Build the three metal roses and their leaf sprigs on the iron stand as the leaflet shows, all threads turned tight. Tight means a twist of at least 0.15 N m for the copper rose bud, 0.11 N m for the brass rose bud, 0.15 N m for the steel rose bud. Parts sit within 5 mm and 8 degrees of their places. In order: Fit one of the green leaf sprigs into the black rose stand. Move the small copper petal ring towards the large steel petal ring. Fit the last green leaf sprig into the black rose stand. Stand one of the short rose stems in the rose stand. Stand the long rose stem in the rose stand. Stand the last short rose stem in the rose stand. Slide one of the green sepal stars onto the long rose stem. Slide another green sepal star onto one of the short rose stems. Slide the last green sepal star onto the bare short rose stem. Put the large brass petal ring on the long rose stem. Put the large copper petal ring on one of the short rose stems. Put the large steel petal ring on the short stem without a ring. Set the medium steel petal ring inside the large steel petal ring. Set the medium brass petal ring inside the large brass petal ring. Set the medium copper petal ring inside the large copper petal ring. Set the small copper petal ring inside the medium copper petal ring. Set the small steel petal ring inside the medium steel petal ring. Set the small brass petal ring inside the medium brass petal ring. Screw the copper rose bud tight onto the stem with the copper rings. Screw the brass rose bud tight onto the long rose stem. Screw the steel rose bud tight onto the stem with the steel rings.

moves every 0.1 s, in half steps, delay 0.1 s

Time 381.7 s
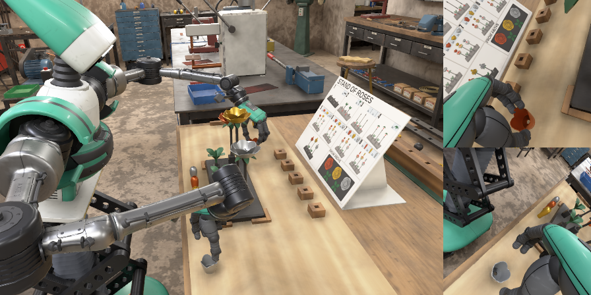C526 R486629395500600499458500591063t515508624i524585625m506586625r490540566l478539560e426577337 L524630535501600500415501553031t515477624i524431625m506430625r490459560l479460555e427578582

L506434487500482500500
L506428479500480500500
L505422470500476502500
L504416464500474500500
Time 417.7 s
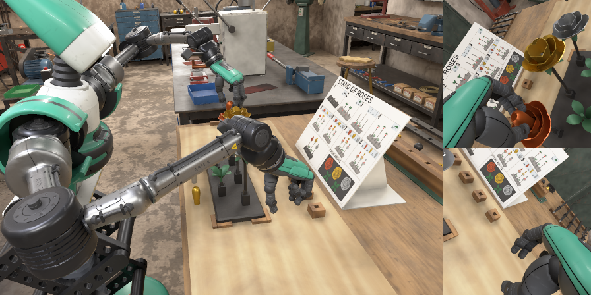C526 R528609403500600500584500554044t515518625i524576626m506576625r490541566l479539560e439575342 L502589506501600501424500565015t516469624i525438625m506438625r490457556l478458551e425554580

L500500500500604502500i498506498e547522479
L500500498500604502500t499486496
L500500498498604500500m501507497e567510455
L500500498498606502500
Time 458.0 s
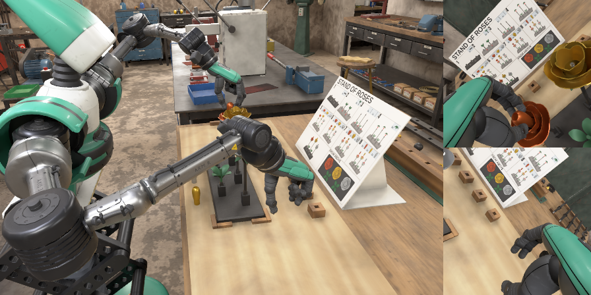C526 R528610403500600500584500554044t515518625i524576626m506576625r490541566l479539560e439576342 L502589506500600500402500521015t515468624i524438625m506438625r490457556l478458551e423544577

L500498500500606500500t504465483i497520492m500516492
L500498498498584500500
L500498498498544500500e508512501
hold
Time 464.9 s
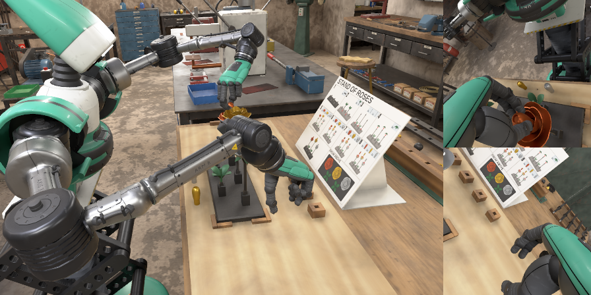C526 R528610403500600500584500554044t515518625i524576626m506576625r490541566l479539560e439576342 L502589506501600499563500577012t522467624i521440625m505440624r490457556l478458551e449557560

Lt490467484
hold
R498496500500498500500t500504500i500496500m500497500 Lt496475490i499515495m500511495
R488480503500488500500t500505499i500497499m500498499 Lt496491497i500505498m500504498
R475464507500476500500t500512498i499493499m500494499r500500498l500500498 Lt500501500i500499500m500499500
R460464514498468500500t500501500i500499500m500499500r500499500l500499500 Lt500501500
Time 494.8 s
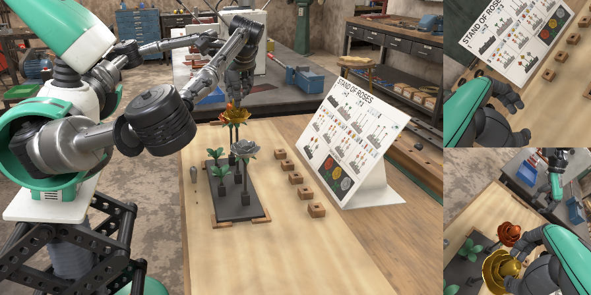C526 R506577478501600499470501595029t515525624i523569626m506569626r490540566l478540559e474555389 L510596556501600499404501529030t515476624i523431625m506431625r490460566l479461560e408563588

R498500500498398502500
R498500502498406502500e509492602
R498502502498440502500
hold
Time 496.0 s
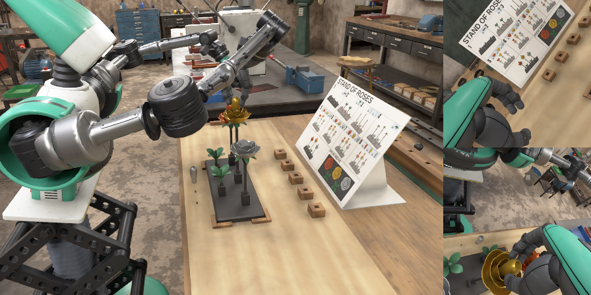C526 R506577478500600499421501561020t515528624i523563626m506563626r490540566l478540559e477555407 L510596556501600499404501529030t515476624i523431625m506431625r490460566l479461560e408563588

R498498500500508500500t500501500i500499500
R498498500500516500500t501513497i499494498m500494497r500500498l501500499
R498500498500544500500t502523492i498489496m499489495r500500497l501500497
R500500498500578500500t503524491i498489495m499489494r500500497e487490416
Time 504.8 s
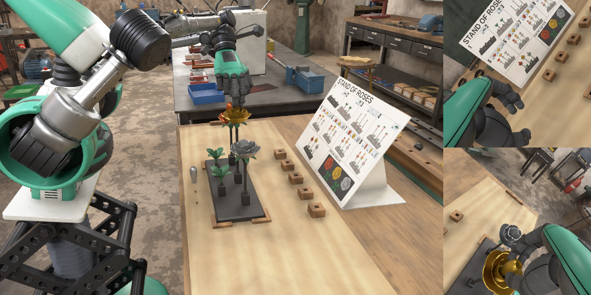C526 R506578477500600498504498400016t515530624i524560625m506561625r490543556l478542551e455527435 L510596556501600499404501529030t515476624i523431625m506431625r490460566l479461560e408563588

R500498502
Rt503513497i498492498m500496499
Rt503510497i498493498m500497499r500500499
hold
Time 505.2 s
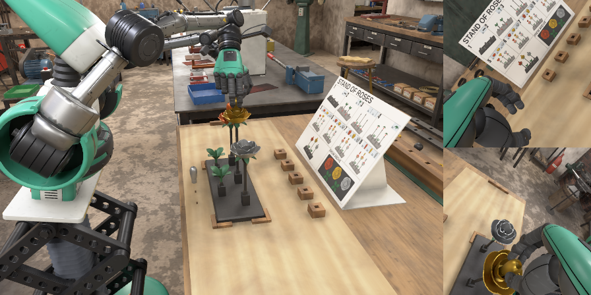C526 R506578477500600498495498400017t516530624i524561626m506562625r490543556l478542551e453528439 L510596556501600499404501529030t515476624i523431625m506431625r490460566l479461560e408563588

Rm500497499
Rt501506499i499496499m500499499
R500500500502498500500t500501500i500499500m500499500
R500500500502494500500t500499500i500501500m500501500
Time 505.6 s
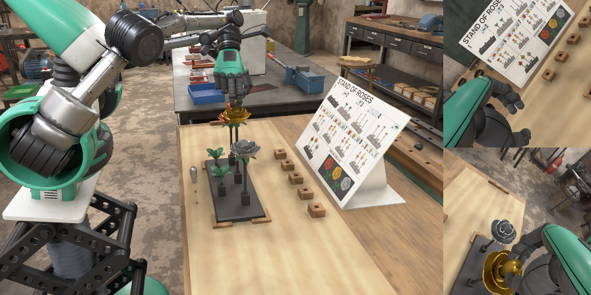C526 R506578477500600499496499400018t515529624i524561626m506562625r490543556l478542551e453527439 L510596556501600499404501529030t515476624i523431625m506431625r490460566l479461560e408563588

R498500500500488500500t500499500i500502500m500502500e502494486
R498500498498466500500t500498500i500502500m500503500e508488467
R500502498500430500500t500498500i500503500m500503500e518482430
R500500498500402500500t500495500i500507500m500505500r500500503l500499501e527484400
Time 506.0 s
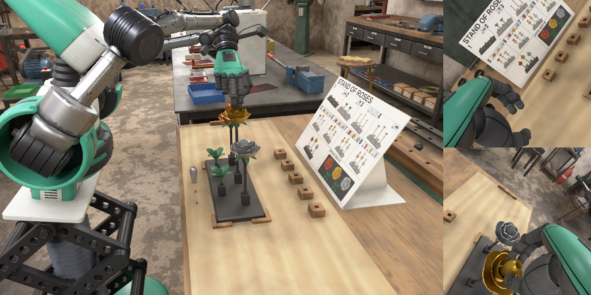C526 R506578477500600498522498402023t515527624i524564626m506565625r490543556l478542551e454525432 L510596556501600499404501529030t515476624i523431625m506431625r490460566l479461560e408563588

R500496498500392500500t500498500i500505499r500499503l501498505e524488392
R500496500500390498500r500498507l500499504
R500500500500390500500r500499503l500499502
R500498500500390500500r500500502l501499504
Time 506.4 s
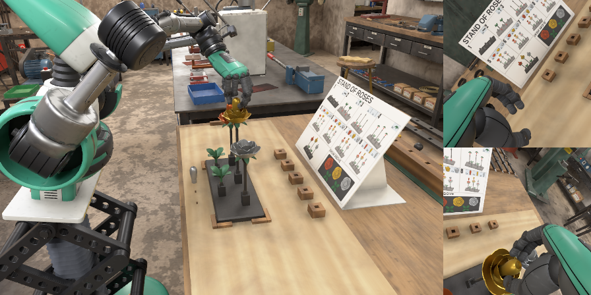C526 R506578478501600498584499446030t515525624i524569625m506569625r490541562l478540555e458523410 L510596556501600499404501529030t515476624i523431625m506431625r490460566l479461560e408563588

R500500500500390500500r500500502l501499504e508520390
R500500500502390500500l501500504
R498500498502390502500r500500502l500500502e511546401
R500502498500390502500r500500502
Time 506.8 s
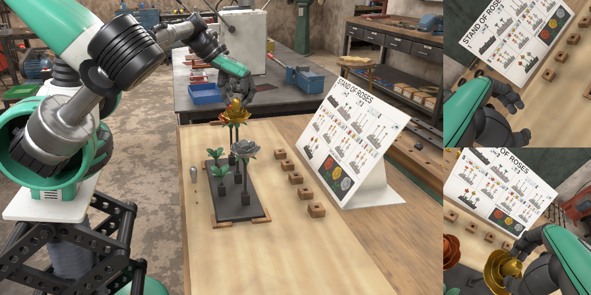C526 R506578478500600499597500522030t515525624i524569625m506569625r490541564l479539559e461529389 L510596556501600499404501529030t515476624i523431625m506431625r490460566l479461560e408563588

R500502500500390500500
R500502500502390502500e524570450
R502500498502390502500r500499501
R502500498502390502500
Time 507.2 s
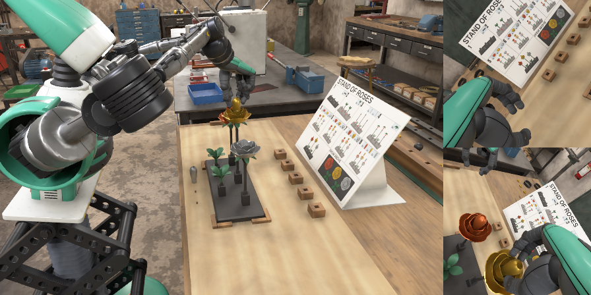C526 R506577478501600498553501585030t515525624i524569625m506569625r490541565l479539560e465543378 L510595556501600499404501529030t515476624i523431625m506431625r490460566l479461560e408563588

R502502500500390502500e541564527
R502502502500388504500
R500502502500388504500e538538571
R500502502500388504500
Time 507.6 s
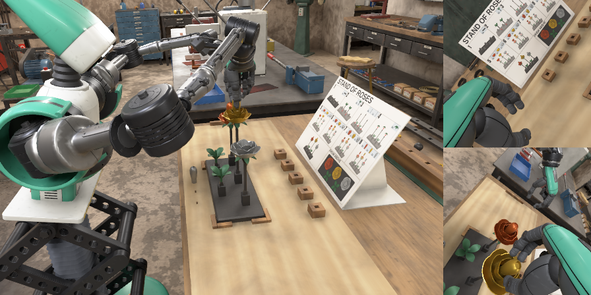C526 R506578478502600499477502597030t515525624i524569625m506569625r490540566l479539560e473554387 L510596556501600499404501529030t515476624i523431625m506431625r490460566l479461560e408563588

R498500502498388502500
R496502502498408504500e515504598
R496502502500450504500
hold
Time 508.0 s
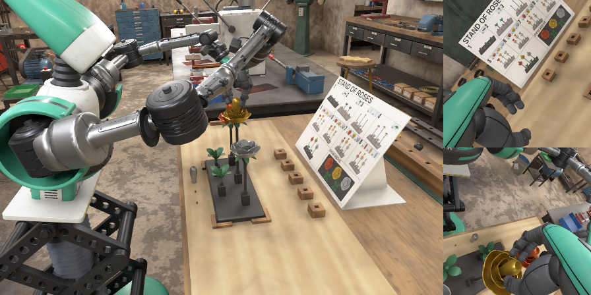C526 R506577478501600500425501566030t515525624i524569625m506569625r490540566l479539560e477556404 L510596556501600499404501529030t515476624i523431625m506431625r490460566l479461560e408563588

R498500500498498502500
hold
hold
R500500500t500505500i500496500m500495500
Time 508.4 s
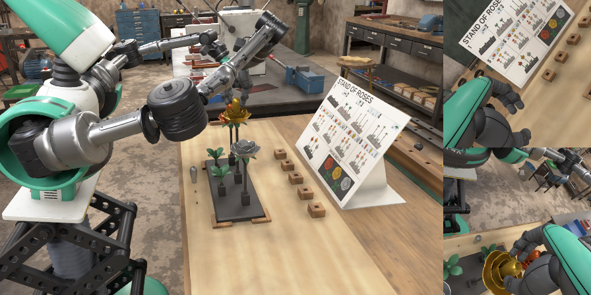C526 R506578478500600499425501566030t515525624i524569625m506569625r490540566l479539560e477556405 L510596556501600499404501529030t515476624i523431625m506431625r490460566l479461560e408563588

R502500500500502500500
R502500500500504500500t499505500i500496500m501495500
R500500500500506500500t499504500i500496500m501495500
R498500500500512500500t500504500i500496500
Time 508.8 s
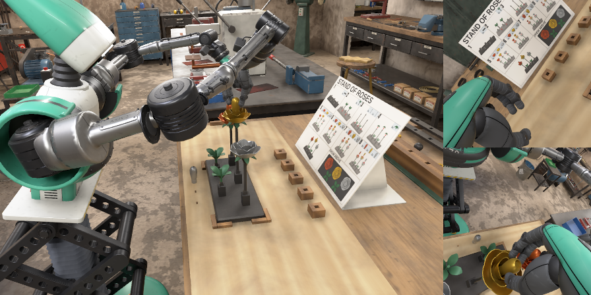C526 R506578478500600499426501567019t515530625i524564625m507563625r490540566l479539560e477556404 L510596556501600499404501529030t515476624i523431625m506431625r490460566l479461560e408563588

R498498500500524500500t501506498i499498499m500498499
R498500498500556498500t502518494i498494498m499493497r500500498l500501498
R498500498500588498500t503526490i498490497m499489495r500500497l501500497e480492405
R498498498502606500500t503523492r500500497l501500497
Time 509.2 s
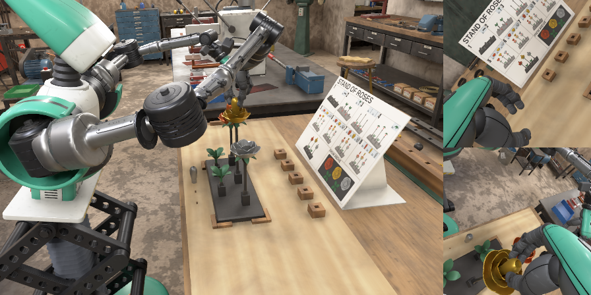C526 R506578478501600498456502590016t515532624i524563625m506562625r490540564l479539558e475555393 L510596556501600499404501529030t515476624i523431625m506431625r490460566l479461560e408563588

R498498498502610500500i499489497m499488495r500500497l501501497e465468418
R500498500502610500500t503521492m499489495r500500497l501500498
R498498502502610498500t503520493i498490497r500500497l500500498e457444453
R498498502502610498500t503518494i498491497m500492497r500500497l500500498
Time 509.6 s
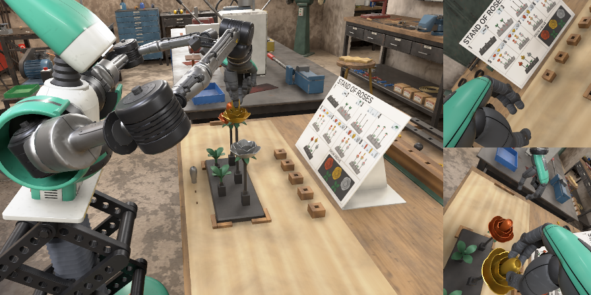C526 R506578478500600498532502595015t514532624i524563625m506561625r490540560l479540555e468547379 L510596556501600499404501529030t515476624i523431625m506431625r490460566l479461560e408563588

R498498502502610498500t503517494m500493497l500500498e461426504
R500498502502610498500i498492497r500501498l500501498
R500498500500610500500t503516495r500501498l500501498e472424553
R500498500500612500500t503515495
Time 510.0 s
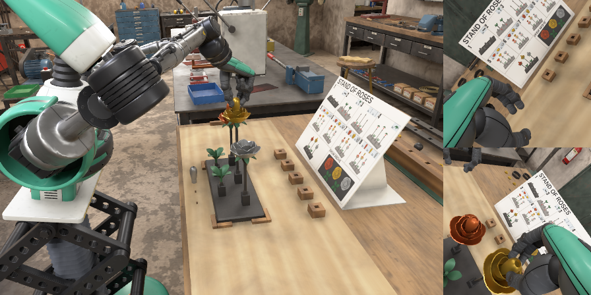C526 R506578478500600500589501546015t515532624i524563625m505561625r490541558l479541552e461533383 L510595556501600499404501529030t515476624i523431625m506431625r490460566l479461560e408563588

R500498500498612500500t503516495r499501499l500501499
R502498500498612498500e485452603
R502498500498612500500t502518494i498490497r500502499
R500498500498612500500e490480612
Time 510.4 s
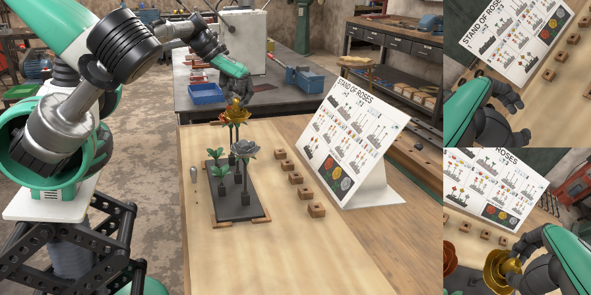C526 R506578478500600500595500469015t515532624i524563625m505561625r490542556l478542551e458523402 L510596556501600499404501529030t515476624i523431625m506431625r490460566l479461560e408563588

R498498500498610500500
R498498500498610500500
R500498500498610500500e516538592
R500500498498602502500e504532587
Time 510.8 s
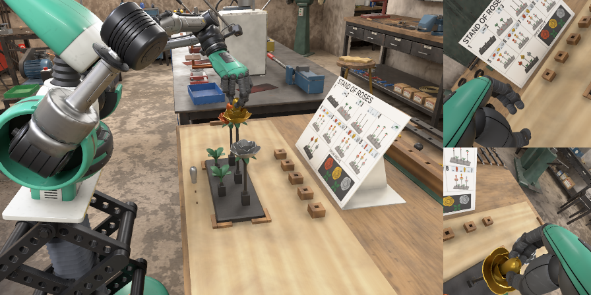C526 R506578478501600500546499411015t515532624i524563625m505561625r490543556l478542551e459526423 L510596556501600499404501529030t515476624i523431625m506431625r490460566l479461560e408563588

R498502498498592502500e472510591
R496500500500570500500e459496584
R498498502500538498500
R500498500500512500500
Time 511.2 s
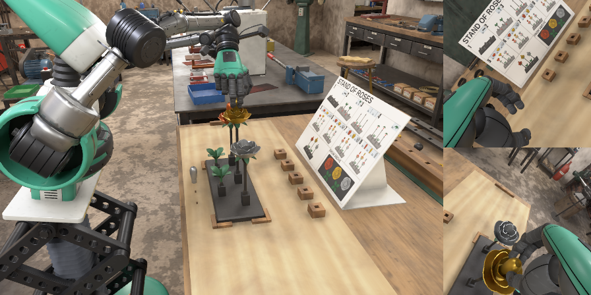C526 R506578478501600499498499400015t514532624i524563625m505561625r490543556l478542551e454527437 L510596556501600499404501529030t515476624i523431625m506431625r490460566l479461560e408563588

hold
hold
hold
hold
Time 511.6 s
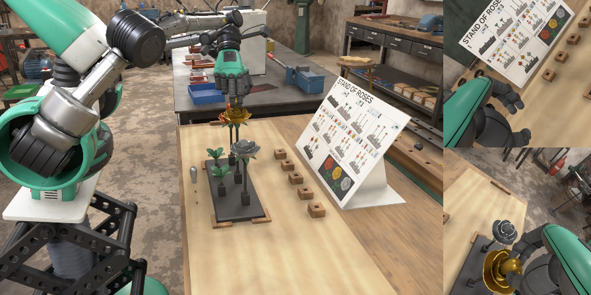C526 R506578477500600499498499400015t514532624i524563625m505561625r490543556l478542551e454528437 L510596556501600499404501529030t515476624i523431625m506431625r490460566l479461560e408563588

R498498500
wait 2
R498498500500498500500t502514496i499492498m500494498
R500498500500496500500t501505498i500497499m500498499
R500498500500490500500t500499500i500501500m500501500
R500498500500478500500t500499500m500501500e502492480
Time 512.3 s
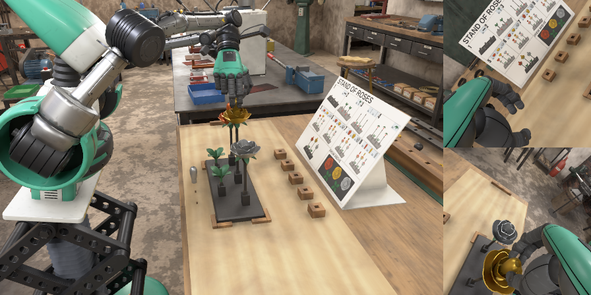C526 R506578477500600498500498400017t515531624i524564625m505562625r490543556l478542551e454527437 L510596556501600499404501529030t515476624i523431625m506431625r490460566l479461560e408563588

R498500498500446500500t500499500i499502500m500502500e514486445
R500500498500412500500t500498500i500502500m500502500e526488410
R500498498500394500500t500495500i500504500m500505500r500500501l500500501
R500498498500390500500r500500503l500500503
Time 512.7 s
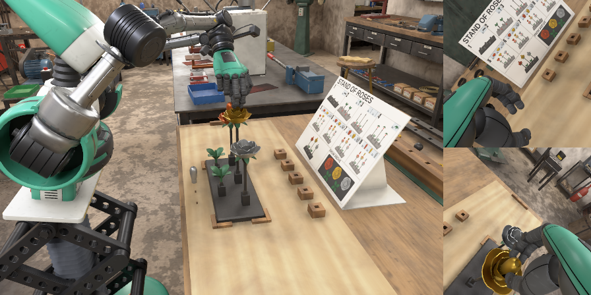C526 R506578477500600499544499410022t515529624i524567625m505564625r490543556l478542551e457524422 L510596556501600499404501529030t515476624i523431625m506431625r490460566l479461560e408563588

R498498500500392500500i500501500m501503500r500499503l500499503
R498498502500392500500r500498506l501498505
R500498500502392500500m501501500r500498505l500499503e504510392
R500500498502390500500m500501500r499500504l500500503
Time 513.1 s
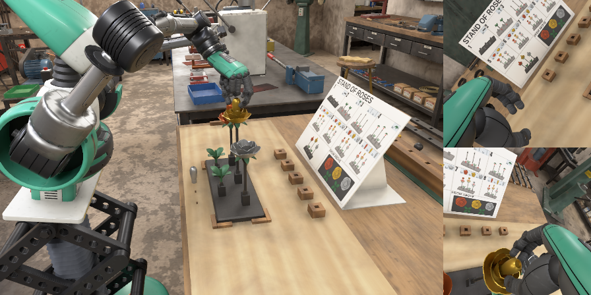C526 R506578478500600498594499467029t515525624i524569625m506568625r490541562l479540556e458524401 L510596556501600499404501529030t515476624i523431625m506431625r490460566l479461560e408563588

R500500498500390500500r500500502l500500502
R500502500500392500500r500500502e516554409
R500502500502392502500
R500500500502392502500l501500501e522568442
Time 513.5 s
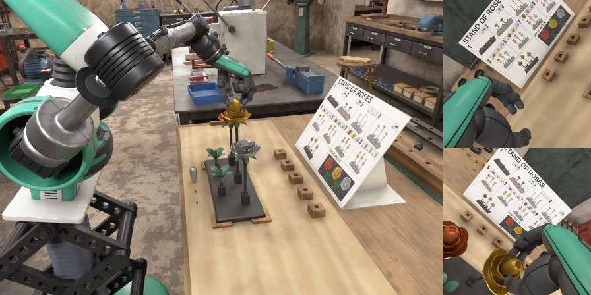C526 R506578478501600498590500543029t515525624i524569625m506569625r490541565l478540558e462534383 L510595556501600499404501529030t515476624i523431625m506431625r490460566l479461560e408563588

R502502498500392502500r500500501
R502502498500390502500l500499501
R502502500502390504500e537564512
R502502500502390504500
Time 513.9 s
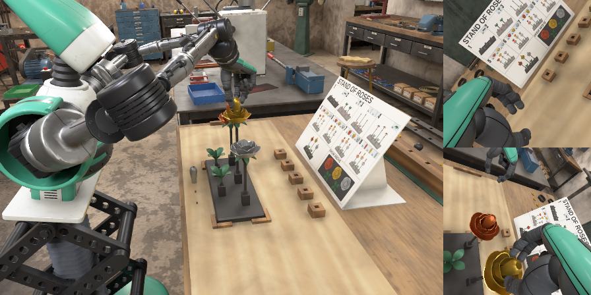C526 R506578478501600498533501594029t515525624i524569625m506569625r490540566l479539559e468548379 L510596556501600499404501529030t515476624i523431625m506431625r490460566l479461560e408563588

R500500502500390502500
R498500502500390502500e538536579
R498502502500390504500
R498502502498396504500e522506609
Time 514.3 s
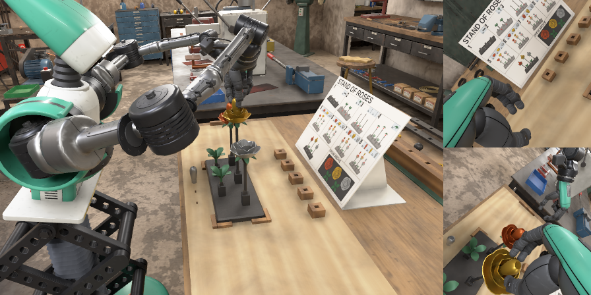C526 R506577478502600499458501591029t515525624i524569625m506569625r490540566l478539560e475555394 L510595556501600499404501529030t515476624i523431625m506431625r490460566l479461560e408563588

R498502502498432504500
hold
hold
hold
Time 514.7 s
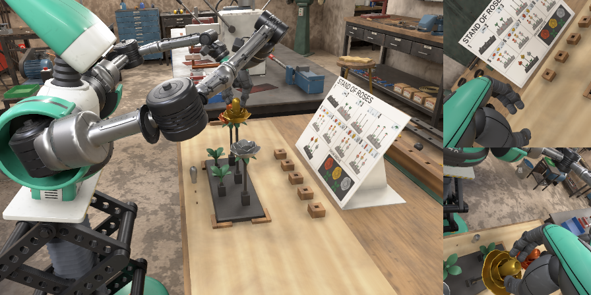C526 R506578478501600499426501567029t515525624i524569625m506569625r490540566l478539560e477555404 L510596556501600499404501529030t515476624i523431625m506431625r490460566l479461560e408563588

hold
hold
R500500502
hold
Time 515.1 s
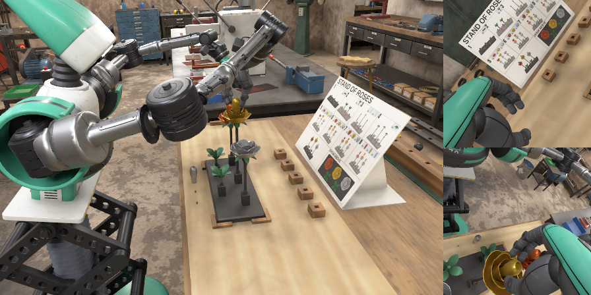C526 R506578478500600499426501567029t515525624i524569625m506569625r490540566l478539560e477555404 L510596556501600499404501529030t515476624i523431625m506431625r490460566l479461560e408563588

R500500500
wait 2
Rt500504500i500496500m500495500
R500500500
R500500500500502500500t500504500i500495500m500495500
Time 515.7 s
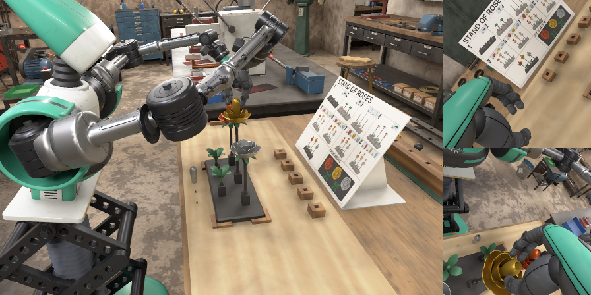C526 R506578478500600499426501567025t515527624i524566625m506566625r490540566l478539560e477555404 L510596556501600499404501529030t515476624i523431625m506431625r490460566l479461560e408563588

R500498500500506500500t500504500i500495500m500495500
R500498500500512500500t500504500
R498498498500524500500t501507498i499498499m500498499
R498500500500554500500t502520493i498492497m500493496r500500497l501501498
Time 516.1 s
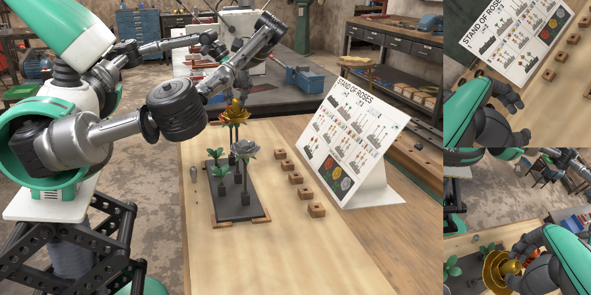C526 R506578478500600499430501572019t515529625i524562626m506562626r490540566l478539560e477555401 L510596556501600499404501529030t515476624i523431625m506431625r490460566l479461560e408563588

R500500498500586498500t504528489i498488495m499488494e480492409
R500498498502604498500t504524491m499489495r500500497l501501497
R498498498502608498500i498487496m499488495r500500497e463468415
R498498502502608500500m500488495r500500497l500500498
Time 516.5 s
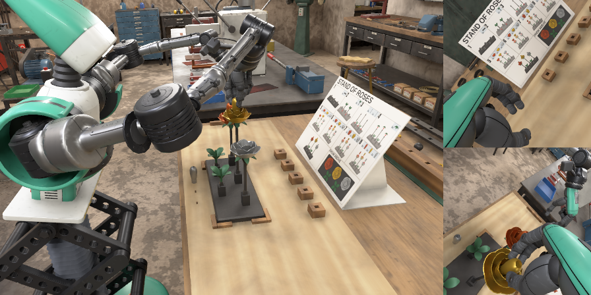C526 R506578478500600498484502599015t514532624i524562625m505562625r490541563l479540557e472552384 L510596556501600499404501529030t515476624i523431625m506431625r490460566l479461560e408563588

R498498502502608500500m500489495r500500497l500500498e455440455
R498498502502608498500t503521492i498489496m500490496r500500497l500500498
R498498500502608498500t503520493m500491496l500501498
R500498500502608498500t503518494i498490497m500492497r500501497l500501498
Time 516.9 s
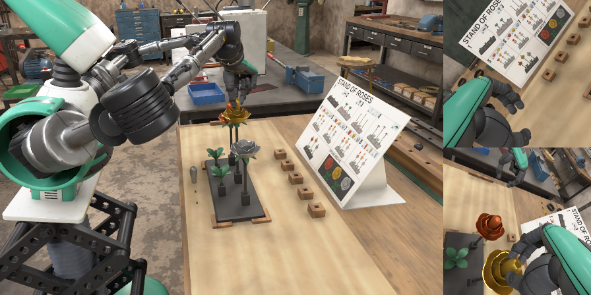C526 R506578478500600499556501583015t514532624i524562625m505561625r490540559l479540554e464540379 L510596556501600499404501529030t515476624i523431625m506431625r490460566l479461560e408563588

R500498500500608500500t503517494i498491497l500501498e472428551
R500498502498608500500t503517495l500501498
R500498502498610498500t503516495m500492497r499501499e480438588
R500500500498610498500i498491497m500493497
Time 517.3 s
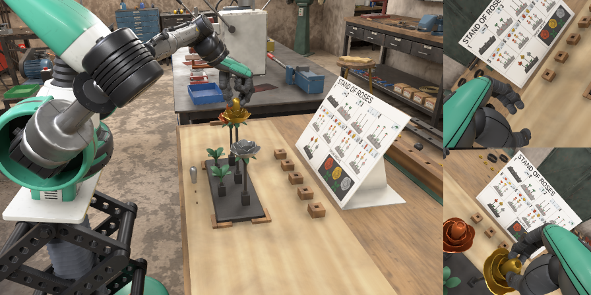C526 R506578478500600500598501521016t514531624i524562625m506561625r490541557l478542551e459527391 L510596556501600499404501529030t515476624i523431625m506431625r490460566l479461560e408563588

R502498498498608500500t503516495r500501499
R500498500498608500500r500501499e505494603
R500500500498610500500
R500500500498610500500
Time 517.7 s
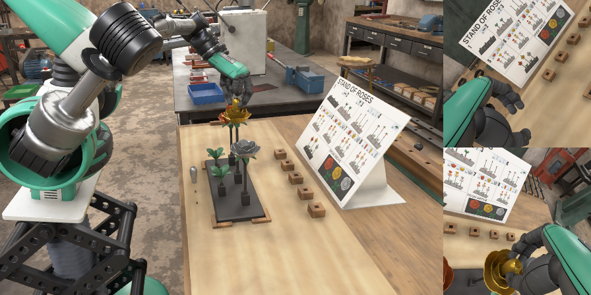C526 R506578478500600500585499447016t515531624i524562625m506561625r490543556l478542551e459524411 L510596556501600499404501529030t515476624i523431625m506431625r490460566l479461560e408563588

R500498500498608500500
R498500500498604502500e500528591
R498502498498598502500e473510596
R498500500500566500500e466496573
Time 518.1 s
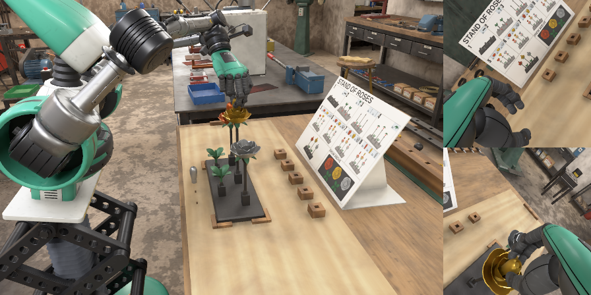C526 R506578477500600499526499403016t515531624i524562625m506561625r490543556l478542551e458528431 L510596556501600499404501529030t515476624i523431625m506431625r490460566l479461560e408563588

R498498502500530498500t503517494i498491497m500493497
hold
hold
Rt503519494i498490497m500492497
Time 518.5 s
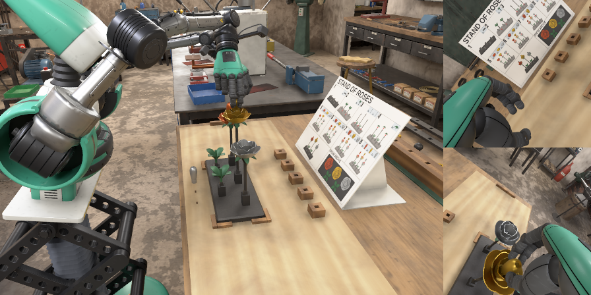C526 R506578477501600499504499400016t515531624i524562625m506561625r490543556l478542551e455528435 L510596556501600499404501529030t515476624i523431625m506431625r490460566l479461560e408563588

hold
R500498500500498500500t502512497i499494498m500495498
Rt500502500i500499500m500499500
R500500500500494500500t500499500i500501500m500501500
